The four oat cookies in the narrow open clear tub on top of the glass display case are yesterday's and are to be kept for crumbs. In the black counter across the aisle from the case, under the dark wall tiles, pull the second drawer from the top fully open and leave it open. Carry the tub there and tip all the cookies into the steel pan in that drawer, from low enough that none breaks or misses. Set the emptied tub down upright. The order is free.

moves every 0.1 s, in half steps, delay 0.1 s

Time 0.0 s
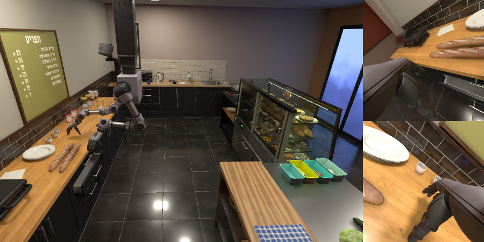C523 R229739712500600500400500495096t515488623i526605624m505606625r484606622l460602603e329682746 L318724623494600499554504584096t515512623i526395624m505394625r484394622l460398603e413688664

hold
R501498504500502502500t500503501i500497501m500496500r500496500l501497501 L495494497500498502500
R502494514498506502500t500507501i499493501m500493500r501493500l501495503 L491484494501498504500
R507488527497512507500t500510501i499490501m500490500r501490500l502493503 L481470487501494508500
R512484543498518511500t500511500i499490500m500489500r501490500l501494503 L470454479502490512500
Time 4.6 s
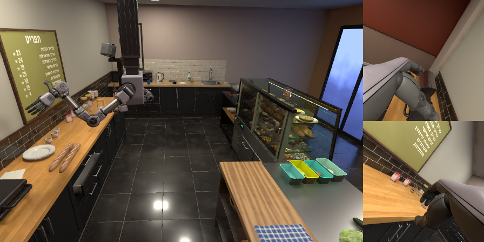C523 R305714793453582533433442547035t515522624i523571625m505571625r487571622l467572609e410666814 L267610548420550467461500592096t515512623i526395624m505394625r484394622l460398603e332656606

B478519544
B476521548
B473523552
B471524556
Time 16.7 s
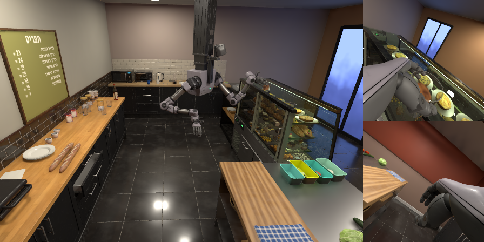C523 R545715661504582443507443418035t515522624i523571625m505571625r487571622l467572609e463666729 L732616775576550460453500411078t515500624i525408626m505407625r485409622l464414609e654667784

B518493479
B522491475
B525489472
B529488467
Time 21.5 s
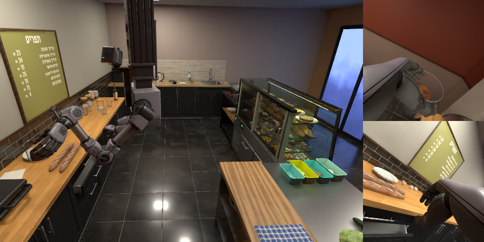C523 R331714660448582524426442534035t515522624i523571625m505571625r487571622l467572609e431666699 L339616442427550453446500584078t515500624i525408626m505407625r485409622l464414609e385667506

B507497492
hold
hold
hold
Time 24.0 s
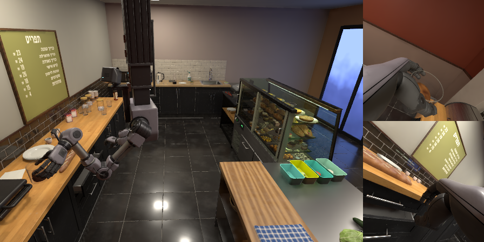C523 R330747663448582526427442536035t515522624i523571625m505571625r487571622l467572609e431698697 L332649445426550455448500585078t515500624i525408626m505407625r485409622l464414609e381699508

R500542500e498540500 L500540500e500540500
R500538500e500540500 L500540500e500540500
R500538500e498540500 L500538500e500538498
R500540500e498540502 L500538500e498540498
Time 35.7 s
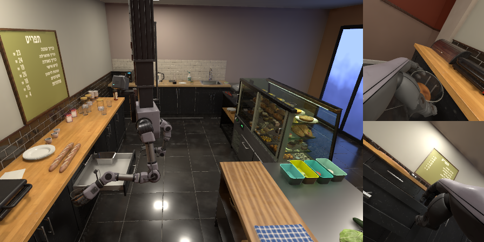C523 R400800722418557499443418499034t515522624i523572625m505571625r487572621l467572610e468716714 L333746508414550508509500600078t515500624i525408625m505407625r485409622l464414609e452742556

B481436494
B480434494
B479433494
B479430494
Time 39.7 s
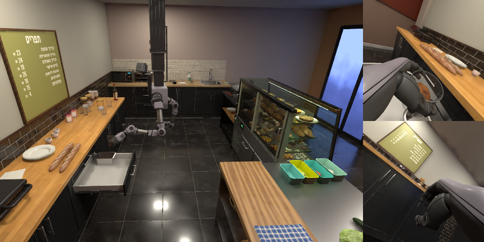C523 R418800904418557507443418505034t515522624i523572625m505571625r487572621l467572610e485716888 L329747698415550517520500598078t515500624i525408626m505407625r485409622l464414609e452742733

L496506499500500488500i501507500r499502500
L491512497498500480500i501507500r499502500
L489516498497502474500i501506500r499502500
L488520500498502468500i501506501r499502500
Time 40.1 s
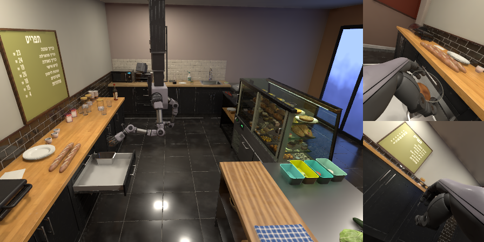C523 R418800903418557507443418505034t515522624i523572625m505571625r487572621l467572610e485716888 L328748698420558517520499598078t515500624i525408625m505407625r485409621l464414609e448742734

L488524500497502462500i501506501r499502500
L486524499495502460500i501506501r499502500
L484524499495504462500i501507501r499502500
L483524497496508464500i501507501r499502500
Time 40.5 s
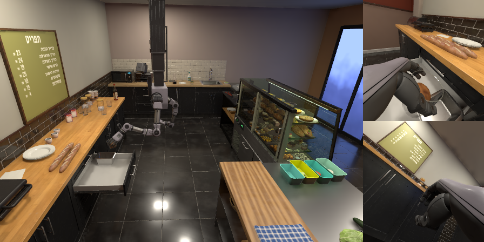C523 R418800904418557508443418505034t515522624i523572625m505571625r487572621l467572610e485716888 L326754697438577516521496598078t515500625i525408626m505407625r485409621l464414609e436744736

L485522495494512467500i501507501r499502500
L484522493492516467500i501507500r499502500
L482522493490518469500i501507500r499502500
L482522493491520471500i501506501r499502500
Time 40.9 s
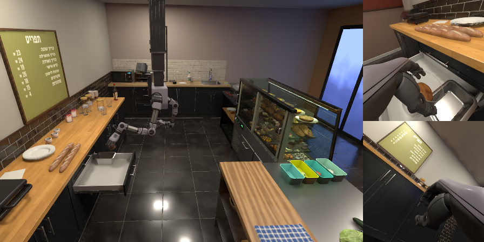C523 R418800903418557507443418505034t515522624i523572625m505571625r487572621l467572610e485716888 L323760697462591516528495596078t515500624i525408626m505407625r485409621l464414609e422743738

L482522493493522471500i501506501r499502501
L482522493491524471500i501507501r499502501
L482522493489524472500i501507500r499502500
L481524495489524473500i501507500r499501500
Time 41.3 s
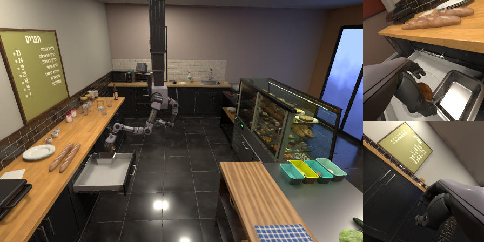C523 R418800903418557507443418505034t515522624i523572625m505571625r487572621l467572610e485716888 L320766695486598514543493590078t516500625i525408626m505407625r485409622l464414609e411740739

L481524497488524476500i501506501r499501500
L481524497486526478500i501506501r499501500
L482524499486528480500i501507501r499501500
L481524497484528480500i501507501r499501500
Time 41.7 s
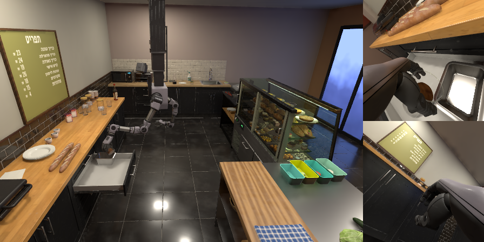C523 R418800903418557507443418505034t515522624i523572625m505571625r487572621l467572610e485716888 L317772694507600505558492581078t516500625i525407626m505407625r485409622l464414609e402737742

L482524499484528480500i501507501r499501500
L480524502484526480500i501507500r499501500
L480526502480526481500i501507500r499501500
L481528505478524482500i501507500r499501500
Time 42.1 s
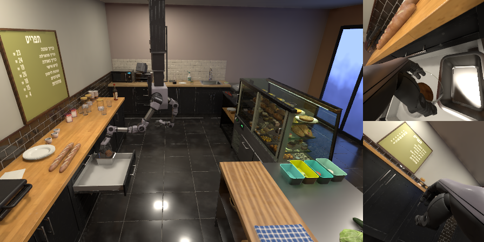C523 R418800904418557508443418505034t515522624i523572625m505571625r487572621l467572610e485716888 L313777693522597491573490568078t516500625i525408626m505407625r485409622l464414609e396734745

L483530507478522482500i501507501r499501500
L483528507476522482500i501506501r499501500
L483524507475522484500t500487501i501507501r499501500
L486520511477520486500i501507501r499501500
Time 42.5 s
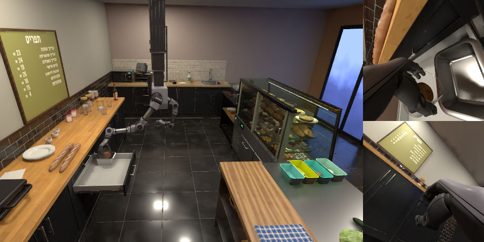C523 R418800904418557508443418505034t515522624i523572625m505571625r487572621l467572610e485716888 L310783694532590470582490556078t516500625i525408625m505407625r485409622l464414609e390731750

L490514510477518488500i501507501r499501500
L492510512477518488500i501507501r499501500
L494508511480516489500i501507500r499501500
L496508511478516490500i501507500r499501500
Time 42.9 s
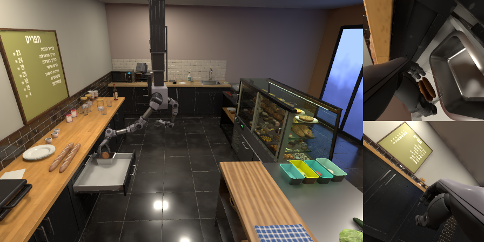C523 R418800903418557508443418505034t515522624i523572625m505571625r487572621l467572610e485716888 L307786695534579450589490545078t516500625i525408626m505407625r485409622l464414609e388731754

L496508511476516490500i501507500r499502500
L498508511476514490500i501507501r499502500
L496506511476512490500i501506501r499502500
L496506513474512490500i501507501r499502500
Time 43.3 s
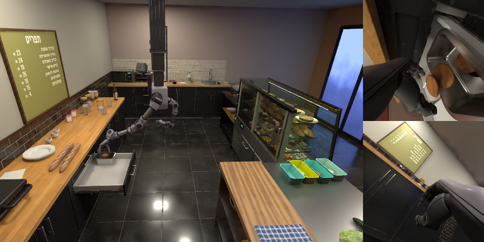C523 R418800904418557508443418505034t515522624i523572625m505571625r487572621l467572610e485716888 L306788697533566433593490536078t516500625i525408625m505407625r485409622l464414609e388731757

L496506513474510492500i501507501r499502500
L498508513472508493500i501507501r499502500
L498506513472508493500i501507501r499502500
L498504511477508494500i501507500r499502500
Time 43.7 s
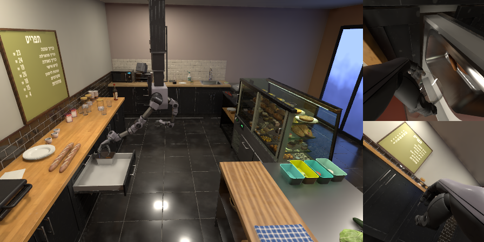C523 R418800904418557508443418505034t515522624i523572625m505571625r487572621l467572610e485716888 L306788699531549418595491531078t515500625i525408626m505407625r485409622l464414609e386730758

L497502509483506495500i501507500r499502500
L499502504487504496500i501507500r499502500
L500502502i501506501r499502500
Li501506501r499502500
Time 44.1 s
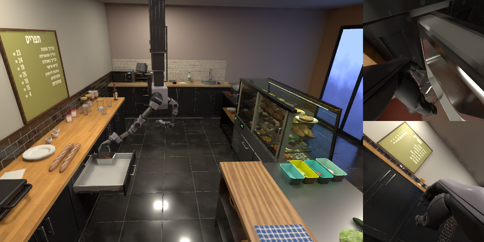C523 R418800903418557507443418505034t515522624i523572625m505571625r487572621l467572610e485716888 L305788701529535411596492527078t515500625i525408625m505407625r485409622l464414609e384728758

L500500500500500500500i501507501r499502500
Li501507501r499502500
Li501507501r499502500
L500498500i501507501r499502500
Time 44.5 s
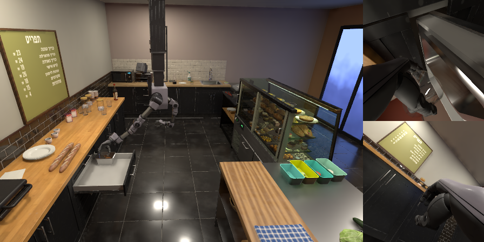C523 R418800903418557507443418505034t515522624i523572625m505571625r487572621l467572610e485716888 L305789701528534410596492527078t515500625i525408625m505407625r485409622l464414609e383728758

L500494500504500501500t500487500i501507500r499502500
L500488500511498502500i501507500r499502500
L502478498519498505500i501507501r499502500
L500468498526498508500i501506501r499502500
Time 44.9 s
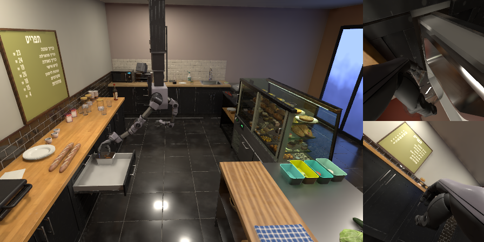C523 R418800903418557507443418505034t515522624i523572625m505571625r487572621l467572610e485716888 L305787701529538412596491527078t515500624i525408625m505407625r485409622l464414609e386730759

L502462500530496509500i501506501r499502500
L500454500534494510500i501507501r499502500
L500452500534490510500i501507501r499502500
L498448500532488510500i501507500r499502500
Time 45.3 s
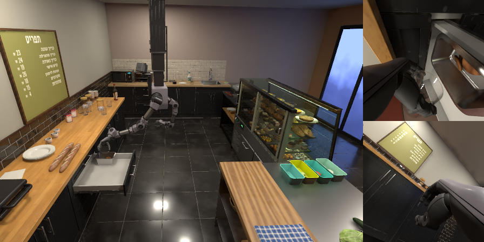C523 R418800904418557508443418505034t515522624i523572625m505571625r487572621l467572610e485716888 L305780701528559424596491528078t515500624i525408626m505407625r485409622l464414609e392734761

L498448502531486513500i501507500r499502500
L499444504533484512500t500487501i501506500r499502500
L501446506533484512500i501506501r499502500
L501446504531484513500i501506501r499502500
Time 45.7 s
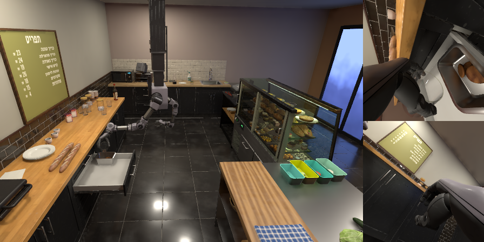C523 R418800904418557507443418505034t515522624i523572625m505571625r487572621l467572610e485716888 L305769703528578444593491535078t515500624i525408625m505407625r485409621l464414609e391733760

L500446502531482513500t501487501i501506501r499502500
L500448502529482513500i501507501r499502500
L501452504525480516500i501507501r499502500
L501452506523476516500i501507501r499502500
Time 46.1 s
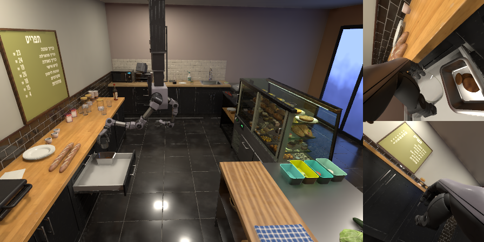C523 R418800903418557507443418505034t515522624i523572625m505571625r487572621l467572610e485716888 L305758705525591468589491545078t515500624i525408626m505407625r485409621l464414609e388731756

L501454506519474517500i501507500r499502500
L501458508517474517500i501507500r499502501
L501462508516472520500i501506500r499502501
L501460508516472520500i501506501r499502500
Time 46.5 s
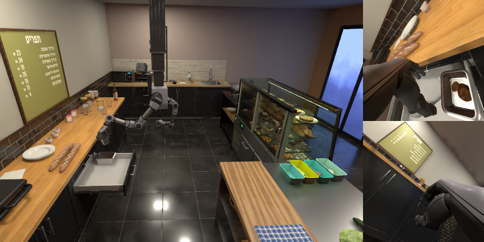C523 R418800903418557507443418505034t515522624i523572625m505571625r487572621l467572610e485716888 L305748707517598487580494560078t515500624i525408625m505407625r485409622l464414609e387730753

L503460508515472518500i501506501r498501500
L501460506515472518500i501506501r498501500
L501460508516472520500i501507501r499501500
L503460508516472520500i501507501r498501500
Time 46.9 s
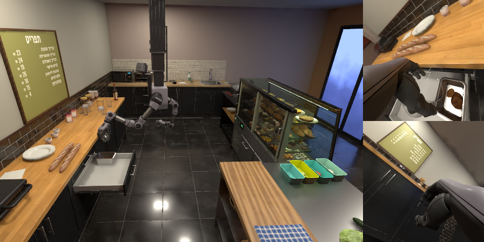C523 R418800903418557507443418505034t515522624i523572625m505571625r487572621l467572610e485716888 L305740709504600501566497575078t515500624i525408625m505407625r485409622l464414609e386729752

L504462509515470518500i501507501r498501500
L499464508515472518500i501507500r498502500
L492466512514474522500i501507500r498502500
L482474511512476524500t501487501i501506500r498502500
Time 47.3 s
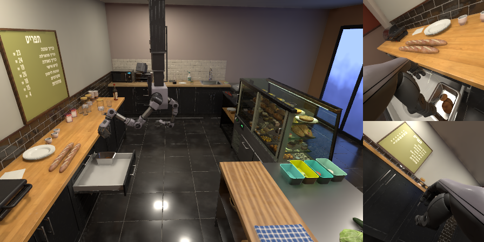C523 R418800903418557508443418505034t515522624i523572625m505571625r487572621l467572610e485716888 L305731711487598512548495587078t515500624i525408626m505407625r485409622l464414609e385728752

L470484515511480527500i501506501r498502500
L455490518509482529500i501506501r498502500
L443498520508484531500i501506501r498502500
L436502520506486533500i501507501r498502500
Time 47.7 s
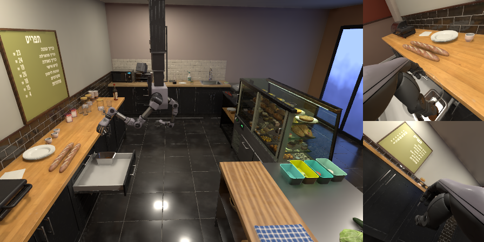C523 R418800903418557508443418505034t515522624i523572625m505571625r487572621l467572610e485716888 L298727715466592517534495594078t515500624i525408625m505407625r485409622l464414609e384728756

L436504520506486533500i501507501r498502500
L434506520506486533500i501507501r498502500
L431508521506486535500i501507501r498502500
L430510519504486536500i501507500r498502500
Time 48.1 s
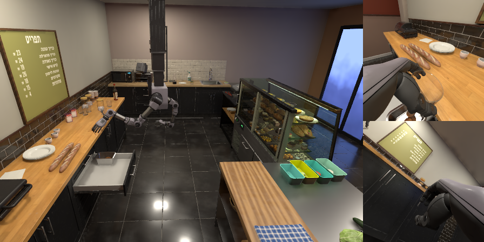C523 R418800903418557508443418505034t515522624i523572625m505571625r487572621l467572610e485716888 L282727720442580517525497597078t515500624i525408626m505407625r485409622l464414609e383728762

L428514517504490536500i501507500r498502500
L429522515504494536500i501506500r498502500
L435532510502496532500i501506501r498502500
L448540507500498524500i501506501r498502500
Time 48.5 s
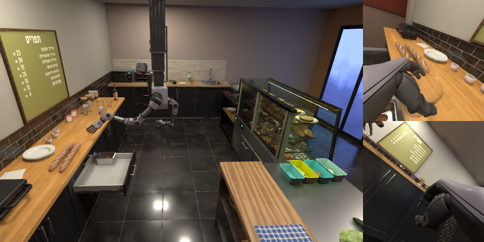C523 R418800903418557508443418505034t515522624i523572625m505571625r487572621l467572610e485716888 L266729723422561515518499598078t515500624i525408625m505407625r485409621l464414609e381726765

L468542504501500516500i501506501r498502500
L482540501i501507501r498502500
L494534499i501507501r498502500
L500522500498500502500i501507501r498502501
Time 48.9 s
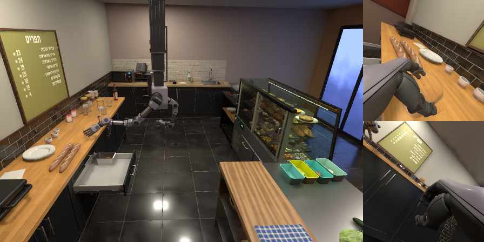C523 R418800903418557507443418505034t515522624i523572625m505571625r487572621l467572610e485716888 L258738725415551515517500599078t515500624i525408626m505407625r485409621l464414609e380725764

L502514500i501507500r498502501
Li501507500r498502500
L500502498i501506500r498501500
Li501506501r498501500
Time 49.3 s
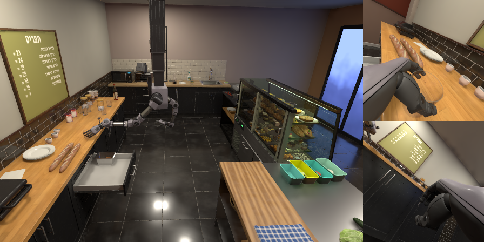C523 R418800904418557507443418505034t515522624i523572625m505571625r487572621l467572610e485716888 L258741725414550514517501599078t515500624i525408625m505407625r485409622l464414609e381725763

L500500500i501506501r498502500
Li501507501r498502500
Li501507501r498502500
L500502500502500500500i501507501r498502500
L500504500i501507501r498502500
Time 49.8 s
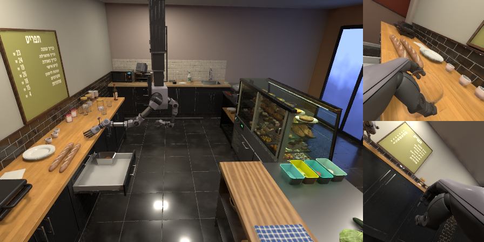C523 R418800903418557507443418505034t515522624i523572625m505571625r487572621l467572610e485716888 L257741725415550514517501599078t516500624i525408626m505407625r485409622l464414609e381725763

L500506500i501507501r498502500
L500508500i501507501r498502500
Li501507500r498502500
Li501507500r498502500
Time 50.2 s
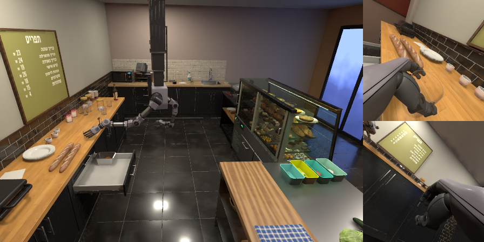C523 R418800903418557507443418505034t515522624i523572625m505571625r487572621l467572610e485716888 L257741725414550515517500599078t516500624i525408626m505407625r485409621l464414609e381725763

Li501506500r498502500
L502506500i501506501r498502501
Lt500492501i501504501m500502500r499501500
Lt500499500i500501500m500501500
L500504500t500501500i500500499m500499500r500499500
Li500499500r500499500l500499500
L500500500t499500500m500499500r500498500l500498500
Lt500501500i500499500m500498500r500498500
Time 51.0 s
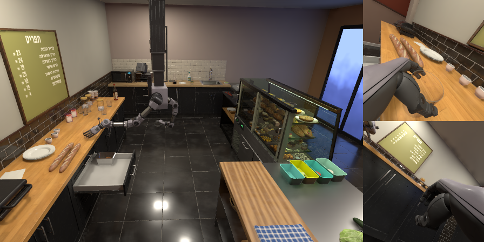C523 R418800903418557507443418505034t515522624i523572625m505571625r487572621l467572610e485716888 L257742725415550515517500599081t516502624i525407625m505406625r485409622l464414609e380725763

L500498500t500504500i500496500m500496500r500496500l499497500
L500498500t500507500i501492500m500493500r499491500l498493498
L502496502t499508499i501491500m500490500r499491500l497488495
L508494501t499506499i501493499m500492500r499490500
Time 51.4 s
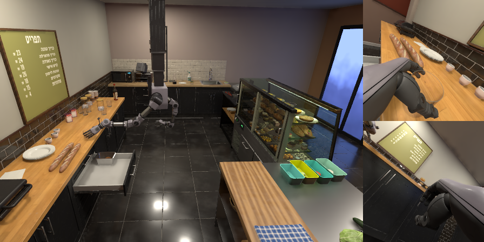C523 R418800903418557507443418505034t515522624i523572625m505571625r487572621l467572610e485716888 L257741725415550515517500599090t516507624i525402625m505402625r485404622l463409608e380725763

L518492497m500495500l498493496
L530486495
L541482493
L551476491
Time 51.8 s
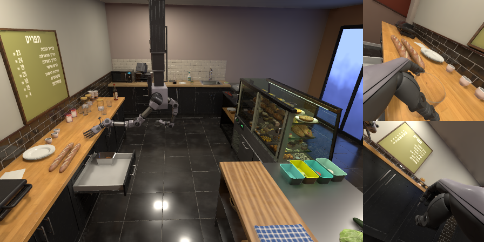C523 R418800903418557507443418505034t515522624i523572625m505571625r487572621l467572610e485716888 L261739724415550515517500599096t515512623i526397625m505394625r484394622l461400604e383728764

L555470490
L554462486
L552456483
L545454482
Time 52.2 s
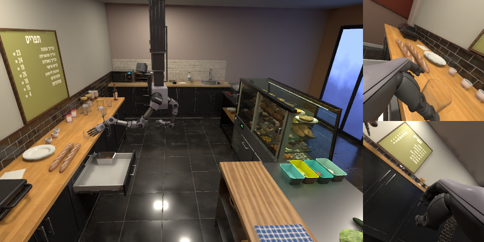C523 R418800904418557508443418505034t515522624i523572625m505571625r487572621l467572610e485716888 L273733722415550515517500599096t515512623i526397625m505394625r484394622l461401605e391734764

L536460485
L525468490
L513482494
hold
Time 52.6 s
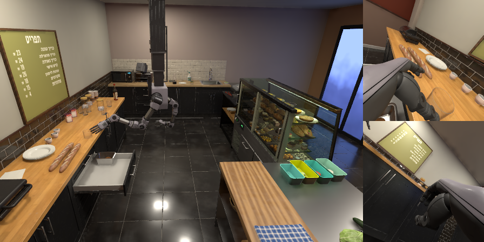C523 R418800903418557507443418505034t515522624i523572625m505571625r487572621l467572610e485716888 L281724718415550515517500599096t515512623i526397625m505394625r484394622l461401605e395736763

hold
hold
hold
hold
